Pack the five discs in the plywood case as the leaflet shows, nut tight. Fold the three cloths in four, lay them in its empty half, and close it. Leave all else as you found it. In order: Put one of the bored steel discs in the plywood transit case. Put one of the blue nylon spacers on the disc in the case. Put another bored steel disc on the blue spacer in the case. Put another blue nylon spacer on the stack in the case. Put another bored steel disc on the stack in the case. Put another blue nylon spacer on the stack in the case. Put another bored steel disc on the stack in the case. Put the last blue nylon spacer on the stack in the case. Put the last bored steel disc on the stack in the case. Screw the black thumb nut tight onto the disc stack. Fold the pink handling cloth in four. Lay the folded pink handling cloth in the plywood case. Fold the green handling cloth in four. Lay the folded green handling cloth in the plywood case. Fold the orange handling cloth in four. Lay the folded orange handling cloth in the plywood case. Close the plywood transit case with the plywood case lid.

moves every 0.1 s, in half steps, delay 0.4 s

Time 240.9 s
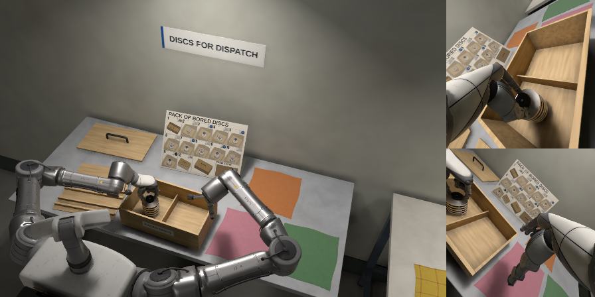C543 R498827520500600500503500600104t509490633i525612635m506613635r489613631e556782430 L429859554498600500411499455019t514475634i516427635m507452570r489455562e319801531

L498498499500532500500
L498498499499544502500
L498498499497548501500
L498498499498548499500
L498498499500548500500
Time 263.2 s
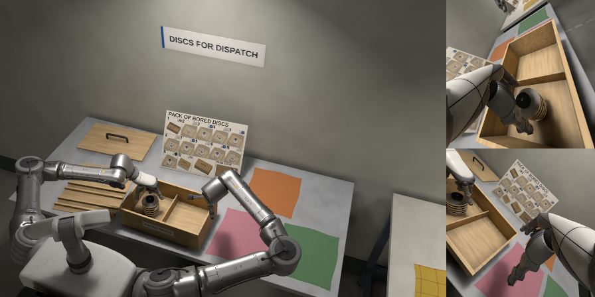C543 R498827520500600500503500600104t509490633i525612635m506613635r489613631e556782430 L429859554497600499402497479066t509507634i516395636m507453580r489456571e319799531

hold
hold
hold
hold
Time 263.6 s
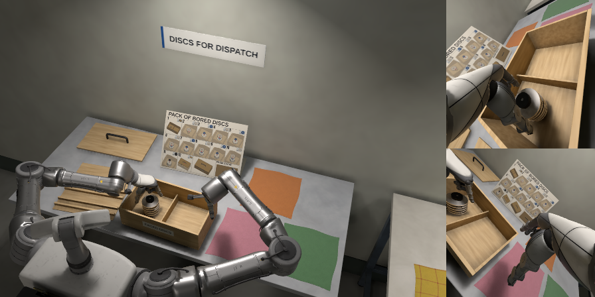C543 R498827520500600500503500600104t509490633i525612635m506613635r489613631e556782430 L429859554498600499411498454066t509507634i516395636m507453580r489456571e319803530

hold
L501498498t501496500i500497499
Lt501494500i500499499
Li500499499
Lt501495500
L497498498t501494500i500496498
Lt501494500
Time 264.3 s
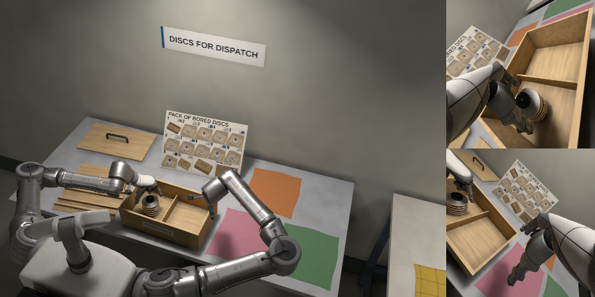C543 R498827520500600500503500600104t509490633i525612635m506613635r489613631e556782430 L429859554498600500411498454063t510504634i516396637m507453580r489456571e319803530

Lt501494500i500491497
Lt501494500
Lt501495500
Lt501495500
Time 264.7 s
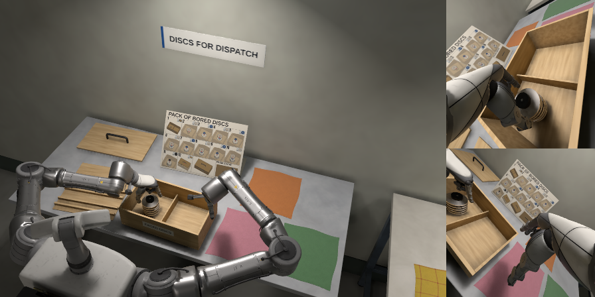C543 R498827520500600500503500600104t509490633i525612635m506613635r489613631e556782430 L429859554498600500411498454054t511496634i516399637m507453580r489456571e319803530

Lt501495500
hold
Lt501496501
hold
hold
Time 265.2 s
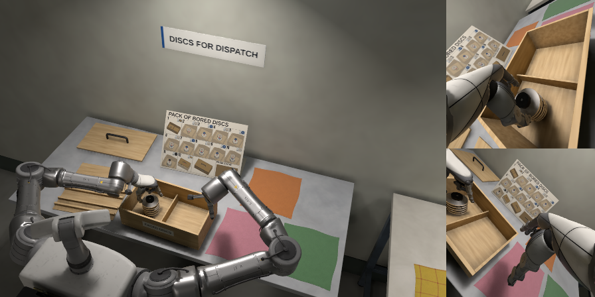C543 R498827520500600500503500600104t509490633i525612635m506613635r489613631e556782430 L429859554498600500411498454049t512489634i516395636m507453580r489456571e319803530

Lt500499500
hold
hold
Lt500499500
hold
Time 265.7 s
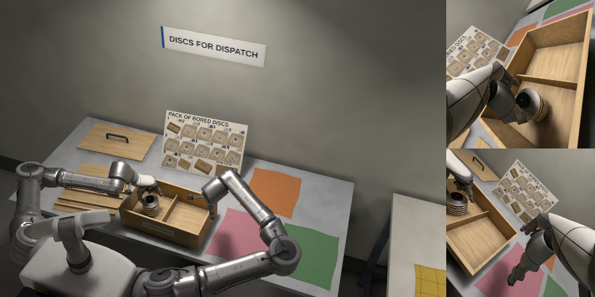C543 R498827520500600500503500600104t509490633i525612635m506613635r489613631e556782430 L429859554498600500411498454043t513483634i516395636m507453580r489456571e319803530

Lt500501499i500497499
Lt500497499i500502500m500500498r500500498
Lt500501500i500497499m499500500r500500501
Lt500499500i500497498r500500501
Lt500499500i500495498r500500501
Lt500499500m500500501
Lt500499500i500496498
hold
Li500491498
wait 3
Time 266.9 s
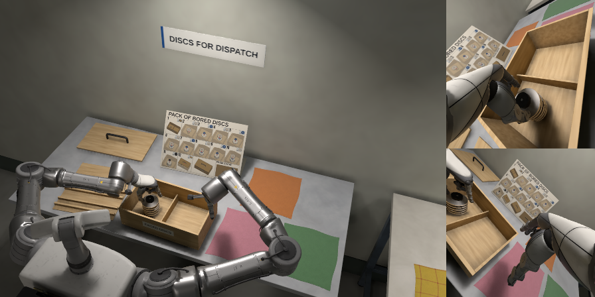C543 R498827520500600500503500600104t509490633i525612635m506613635r489613631e556782430 L429859554498600500411498454040t513482634i517399637m506453580r489456572e319803530

Lt500504500
Lt499500500i500503501m500500499r500500499
Lt500495500i500507502m500500496r500500497
Lt500493500i500507502r500500497
Lt500495499m500500497r500500497
Lt499504500i499495498m500500503r500500502
Lt500502500i500497498r500500503
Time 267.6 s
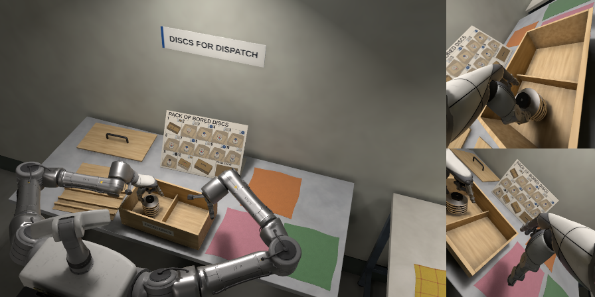C543 R498827520500600500503500600104t509490633i525612635m506613635r489613631e556782430 L429859554498600500411498454044t513483634i517393636m506453580r489456571e319803530

Li500499499
Lt500500501i500503499
Li500504500
Li500504500
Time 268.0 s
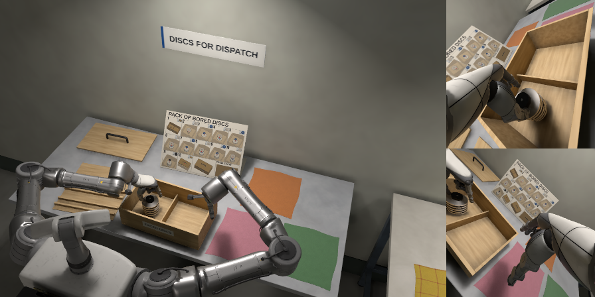C543 R498827520500600500503500600104t509490633i525612635m506613635r489613631e556782430 L429859554498600500411498454039t514479634i516396636m506453578r489457570e319803530

Li500505500
Lt499505499
Li500504500
Lt499505499i500505500
Lt500504500i500505500
Li500505500
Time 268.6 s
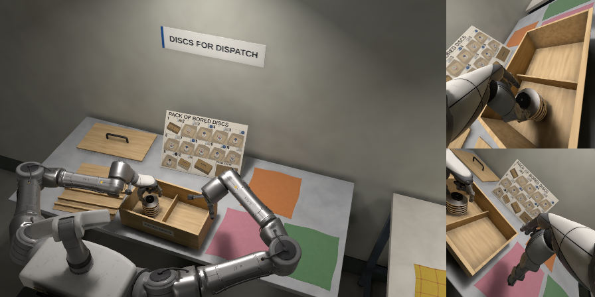C543 R498827520500600500503500600104t509490633i525612635m506613635r489613631e556782430 L429859554498600500411498454037t513481635i516403635m506453580r489456571e319803530

Lt500503500i500505500
Li500505500
Lt500502500i500505500
Li500505500
Lt500501500i500505500
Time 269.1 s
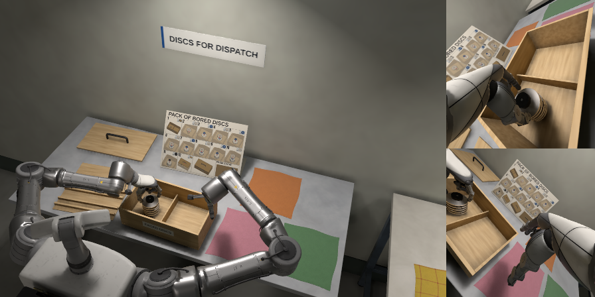C543 R498827520500600500503500600104t509490633i525612635m506613635r489613631e556782430 L429859554498600500411498454040t512487634i516410635m506453580r489456571e319803530

Lt500501500i500505500
Li500505500
Li500505500
Li500505500
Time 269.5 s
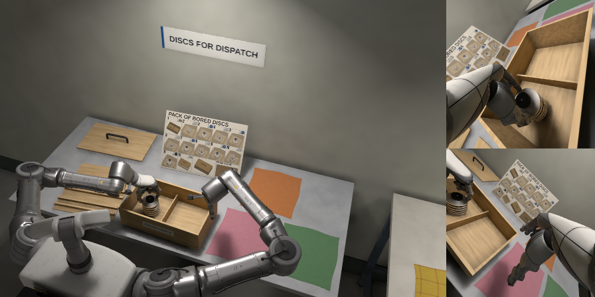C543 R498827520500600500503500600104t509490633i525612635m506613635r489613631e556782430 L429859554498600500411498454039t512489634i516416635m506453580r489456571e319803530

Li500505500
Li500505500
Lt500499500i499501500
Lt500494500i500505499m500500499r500500499
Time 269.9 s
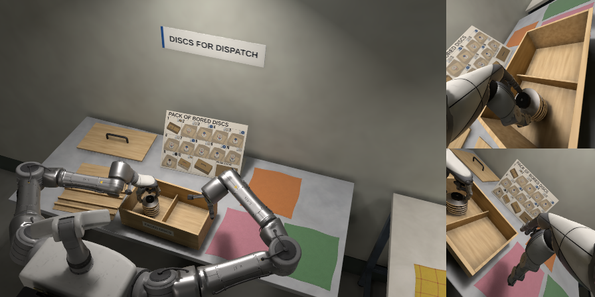C543 R498827520500600500503500600104t509490633i525612635m506613635r489613631e556782430 L429859554498600500411498454036t512490634i517422636m506453580r489456571e319803530

Lt501490500i501509498m500500496r500500497
Lt500492500r500500497
Lt500492499i501511498m500500497r500500497
Lt500494499i501511498m500500497r500500497
L498498496t500495499i501511498m500500497r500500497
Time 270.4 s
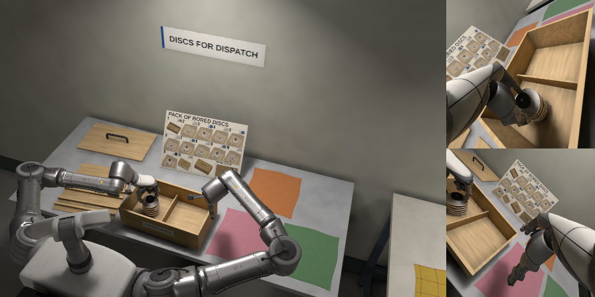C543 R498827520500600500503500600104t509490633i525612635m506613635r489613631e556782430 L429859554498600500411498454029t513485634i517425636m506453578r489456570e319803530

L497498498t499497500m500500497r500500497
L497498498t499498500m500500497r500499497
Lt499498500m500500497r500499497
L498498499t499498500m500500497r500499497
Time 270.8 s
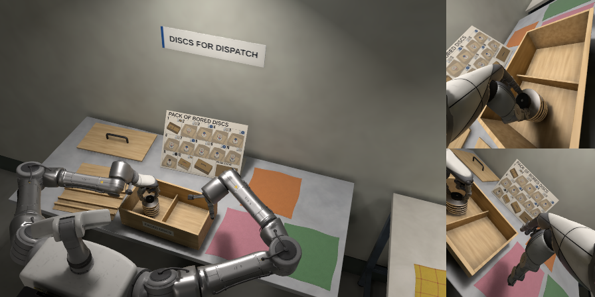C543 R498827520500600500503500600104t509490633i525612635m506613635r489613631e556782430 L429859554498600500411498454021t514477633i517427636m507452574r489456566e319803530

Lt499498500m500500497r500499498
Lt499498500m500499498
Lt500497500r500498499
Lt500497500m500499499
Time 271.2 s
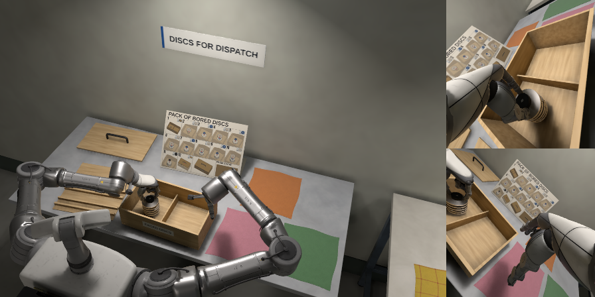C543 R498827520500600500503500600104t509490633i525612635m506613635r489613631e556782430 L429859554498600500411498454021t514478634i517428636m507452570r489455562e319803530

Lt500497499
L498498499t500497499
Lt500497499
Lt500497500
Lt500497500
Lt500497500
L498498496500502500500t500497500
L498498496500518500500t500497500
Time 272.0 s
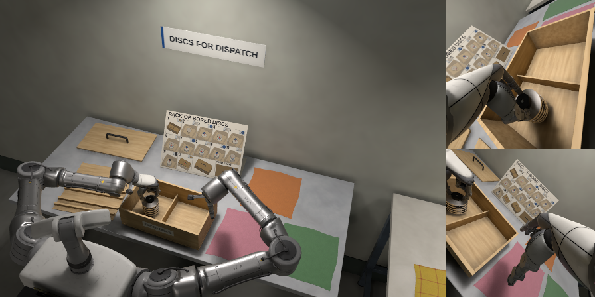C543 R498827520500600500503500600104t509490633i525612635m506613635r489613631e556782430 L430859554498600500411498454022t514479634i517429635m507451567r489453560e320803531

L498498496500538500500t500496499
L499498497500548500500t500496499
L499498497498550499500t500497499
L499498497498552499500t500493500i501511498
L498498496498552499500t500493500
L498498496499552502500t500493499
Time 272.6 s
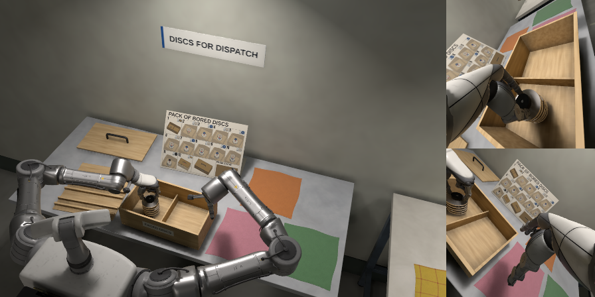C543 R498827520500600500503500600104t509490633i525612635m506613635r489613631e556782430 L430859554497600500403497475022t514479634i517429635m507451567r489453560e320799531

L499498497499554502500t500493499
L499498497497554501500
L498498496497560501500
L498498496499570502500
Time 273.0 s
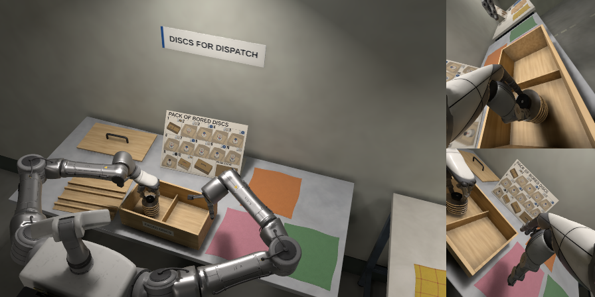C543 R498827520500600500503500600104t509490633i525612635m506613635r489613631e556782430 L430859553497600501401497512022t514479634i516430636m507451567r489453560e324794533

L498498496499578502500t500493499
L498498496499582502500t500493499
L498498496499584502500t500493499
L497498498499582502500t500493499
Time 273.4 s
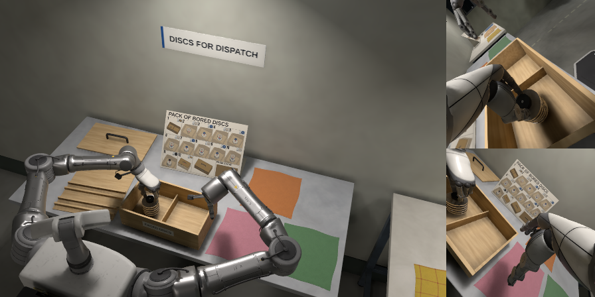C543 R498827520500600500503500600104t509490633i525612635m506613635r489613631e556782430 L430859553497600501416497554022t514479634i516430636m507451567r489453560e332796535

L497498498499582502500t500493499
L497498498498582503500t500493499
L495498497498584503500t500493499
L497498498499584502500t500493499
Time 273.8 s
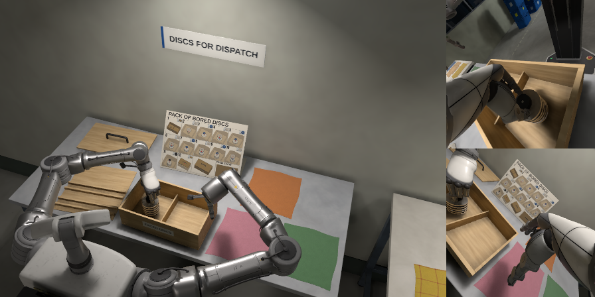C543 R498827520500600500503500600104t509490633i525612635m506613635r489613631e556782430 L429859553498600502454497589022t514479634i516430636m507451567r489453560e343799537

L497498498501582503500t500493499
L497498498501582503500t500493499
L498498499501582503500t500493499
L498498499499584502500t500493499
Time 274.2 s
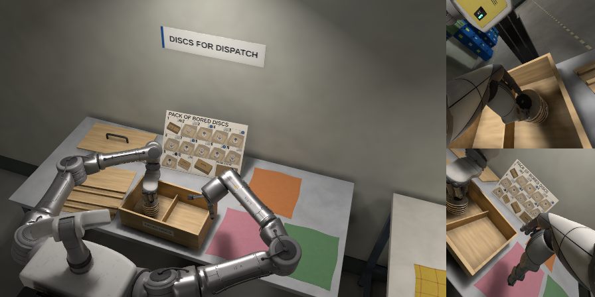C543 R498827520500600500503500600104t509490633i525612635m506613635r489613631e556782430 L429859552499600502519498598022t514479634i516430636m507451567r489453560e361799537

L498498499499584502500t500493499
L498498499501568503500t500493499
L499498497501536503500t500493499i502511497
Lt499493499
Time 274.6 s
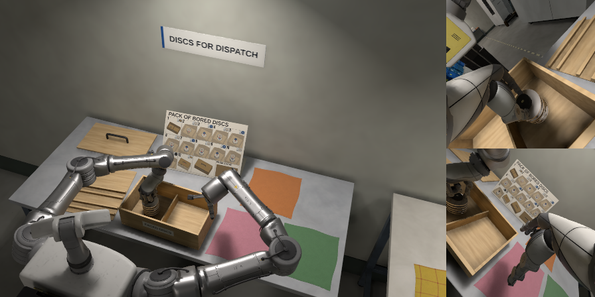C543 R498827520500600500503500600104t509490633i525612635m506613635r489613631e556782430 L428859553500600502571499570022t514479634i516430636m507451567r489453560e370797536

L499498497t499493499
Lt499493499
L497498498t500496500i501506499
Lt500499500i500501500
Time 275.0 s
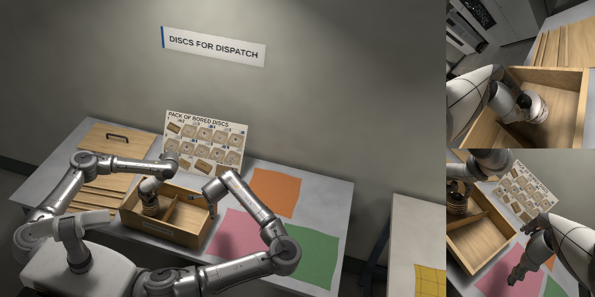C543 R498827520500600500503500600104t509490633i525612635m506613635r489613631e556782430 L428859553499600503589500546022t514479634i517430636m507451567r489453560e372792536

Lt500501500i500499500
hold
Lt500501500i500499500
Lt500501500i500499500
Lt499505500i500496500
Lt499507500i500490500m500501505r500502505
Lt499509500i500486499m500502508r500503507
Lt499509500i500486499m500501509r500503507
Lt498510500i499488500m500500506r500501505
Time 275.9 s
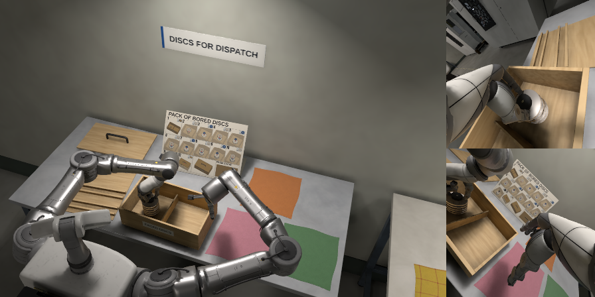C543 R498827520500600500503500600104t509490633i525612635m506613635r489613631e556782430 L428859553499600503589500545026t513482634i517427636m507451567r489453560e372792536

Lt498510500i499489500m500500504r500500504
Lt498511500i499490500m500500503r500500503
L498498499t498510500i500490500
Lt498510499i500490500
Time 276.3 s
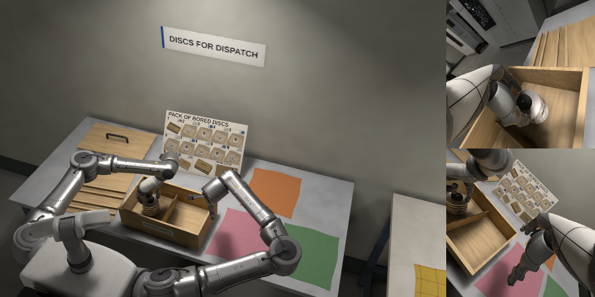C543 R498827520500600500503500600104t509490633i525612635m506613635r489613631e556782430 L428859553499600503589500545046t511493634i517410636m507453577r489456568e372792536

Li500492500
hold
Lt500499500
hold
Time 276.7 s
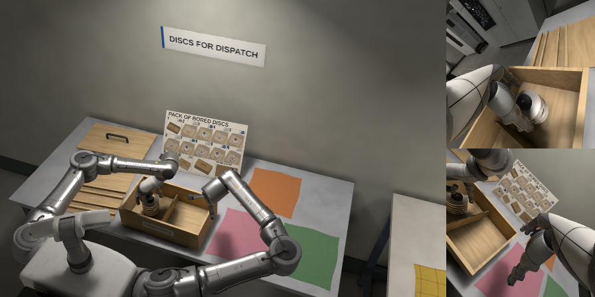C543 R498827520500600500503500600104t509490633i525612635m506613635r489613631e556782430 L428859553499600503589500545067t509508634i516396636m507453580r489456571e372792536

Lt500498501
Lt500498500
hold
hold
L498498499500488500500t500499500
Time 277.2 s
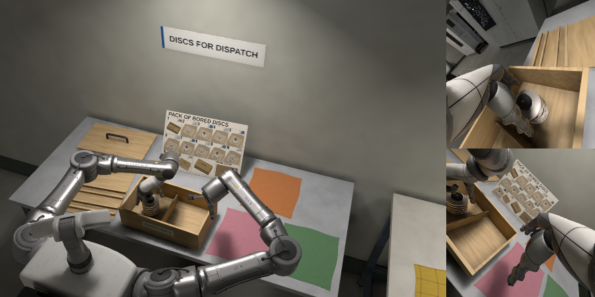C543 R498827520500600500503500600104t509490633i525612635m506613635r489613631e556782430 L428859553499600503589500545069t509509633i516394636m507453580r489456571e372792536

L498498499501464498500
L500500500501444498500
L500500500501438498500
L500498500501438498500
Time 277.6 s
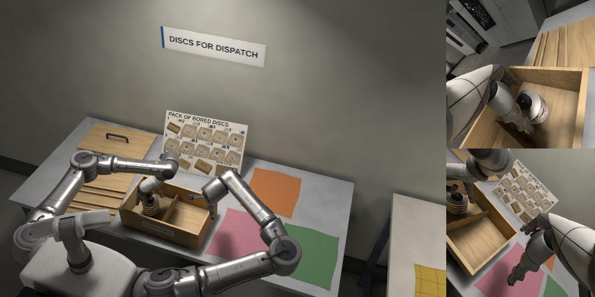C543 R498827520500600500503500600104t509490633i525612635m506613635r489613631e556782430 L428859553499600503589500546067t509506634i516394636m507453580r489456571e372792536

L498498499501436498500
L498498499500436500500
L496498500499438497500
L497498501499438497500
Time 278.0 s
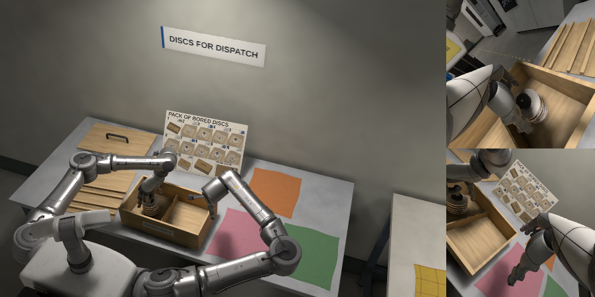C543 R498827520500600500503500600104t509490633i525612635m506613635r489613631e556782430 L428859553498600503564499577067t509506634i516394636m507453580r489456571e370794536

L497498501501438498500
L497498498501438498500
L497498498502436497500
L497500498501436498500
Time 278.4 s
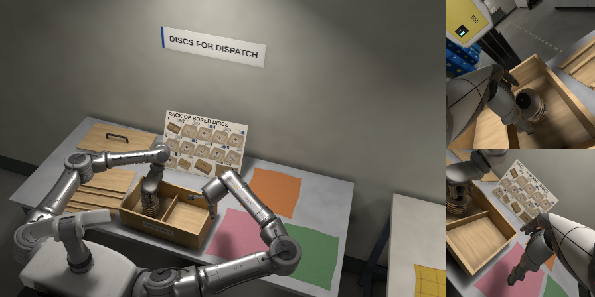C543 R498827520500600500503500600104t509490633i525612635m506613635r489613631e556782430 L429859553497600503528498596067t509506634i516394636m507453580r489456571e365795537

L497498498499438497500
L498498499500438496500
L498498499502438497500
L497498498501438498500
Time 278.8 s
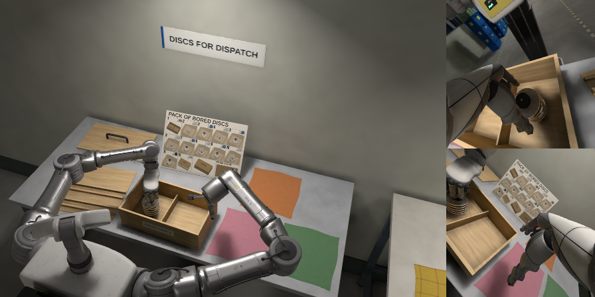C543 R498827520500600500503500600104t509490633i525612635m506613635r489613631e556782430 L429859554496600502476497597067t509506634i516394636m507453580r489456571e351797537

L497498498502436497500
L497500498502436497500
L497500498502438497500
L497498498502438497500
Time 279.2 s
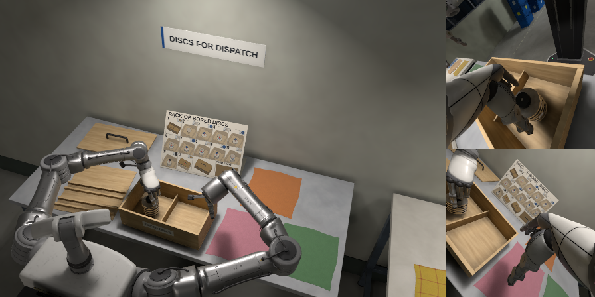C543 R498827520500600500503500600104t509490633i525612635m506613635r489613631e556782430 L429859554496600501435497576067t509506634i516394636m507453580r489456571e338797536

L498498496501438498500
L499500497501438498500
L500500496504440498500
L499500497504440498500
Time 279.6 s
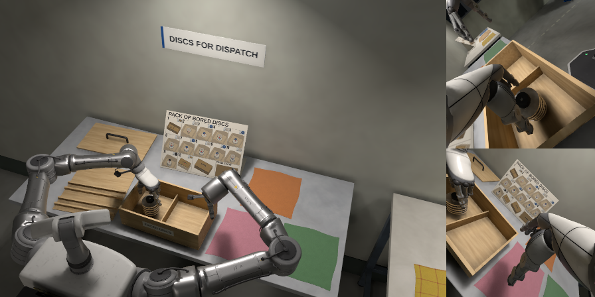C543 R498827520500600500503500600104t509490633i525612635m506613635r489613631e556782430 L428859554497600500408497539067t509506634i516394636m507453580r489456571e326796534

L499498497504440498500
L499500497503440499500
L499500497503448499500
L500500496503470499500
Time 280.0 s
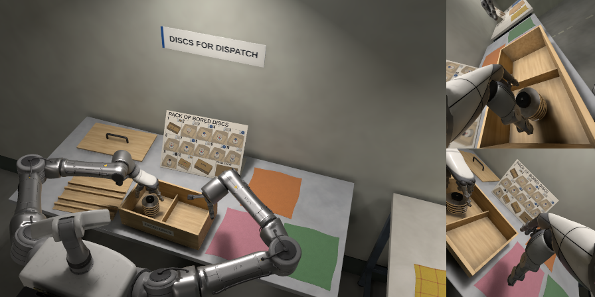C543 R498827520500600500503500600104t509490633i525612635m506613635r489613631e556782430 L429859554497600499400497494067t509506634i516394636m507453580r489456571e320796532

hold
L499498497
hold
hold
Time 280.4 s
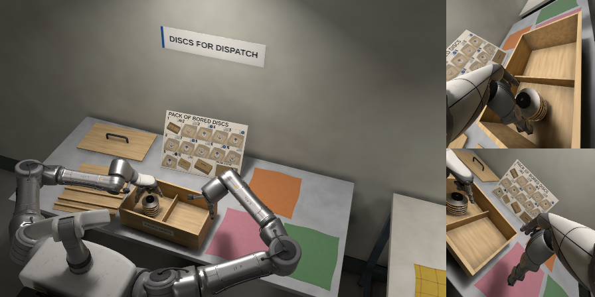C543 R498827520500600500503500600104t509490633i525612635m506613635r489613631e556782430 L429859554498600499410498456067t509506634i516394636m507453580r489456571e319802530

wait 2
Lt500498500
L499498497t501496500i501501500
Lt501496500
Lt501496500i500500499
Lt501496500
Lt501496500
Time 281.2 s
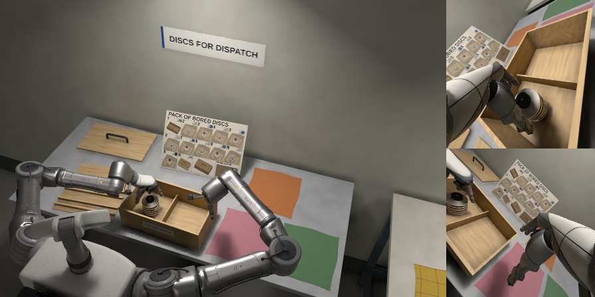C543 R498827520500600500503500600104t509490633i525612635m506613635r489613631e556782430 L429859554498600500411498455065t509505634i516394636m507453580r489456571e319802530

Lt501496500i500491498
Lt501496500
Lt501496500
Lt501496500
Lt501496500
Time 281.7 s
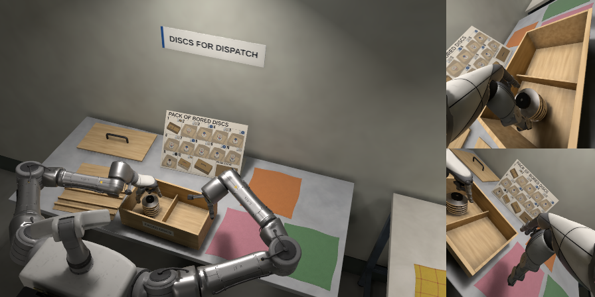C543 R498827520500600500503500600104t509490633i525612635m506613635r489613631e556782430 L429859554498600500411498455056t511498634i516399637m507453580r489456571e319802530

Lt501496500
Lt501496500
Lt501496500
Lt501496500
Lt501496500
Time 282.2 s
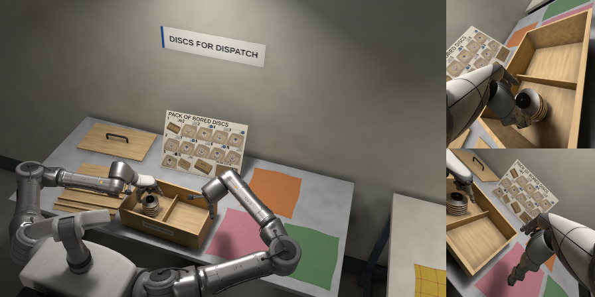C543 R498827520500600500503500600104t509490633i525612635m506613635r489613631e556782430 L429859554498600500411498455052t512491634i516391635m507453580r489456571e319802530

hold
Lt500498500
Lt500498500
Lt500498500
Lt500498500
Lt500498500
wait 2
Lt500499500
Lt500499500
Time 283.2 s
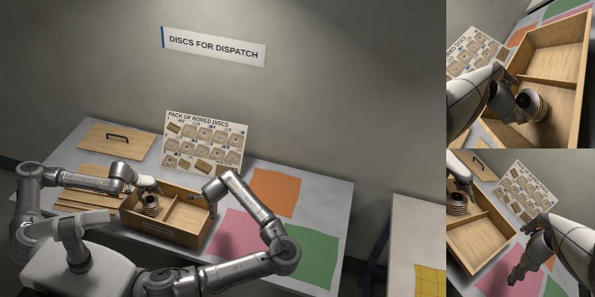C543 R498827520500600500503500600104t509490633i525612635m506613635r489613631e556782430 L429859554498600500411498455043t513482634i516391635m507453580r489456571e319802530

Lt500499500
Lt500499500
hold
Lt499504500
Lt500499500i500503501m500500499r500500499
Lt499504500i500499500m500501500r500500499
Lt500499500i500501500m500500501r500500501
Lt500499500i500502500m500500501r500500501
Lt500499500
Lt500499500i500498499
Lt500499500
hold
Li500491498
